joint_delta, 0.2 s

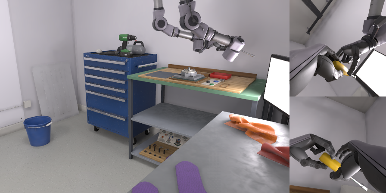R joints 10 -1 63 120 -58 -103, 519 -2 1140, 45 83 -34, 45 12 88, 52, tips 15 13 125, 24 80 125, 5 80 125, -11 40 66, -27 37 59. L joints -1 -1 79 117 -54 -134, 494 19 1144, 75 -56 -35, -8 45 -89, 21, tips 14 -28 124, 22 -64 125, 5 -65 125, -12 -43 56, -28 -40 51. Torso joints 795. Base. Camera -311 -1418 1243, 16 94 -29, 99 -16 1

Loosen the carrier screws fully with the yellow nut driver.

R449536594506511551499t500500500i500500500m500501500r500500500l500500500 L501501500501500500485t506460481i498521492m500519491r500500500l500500500 B500500500
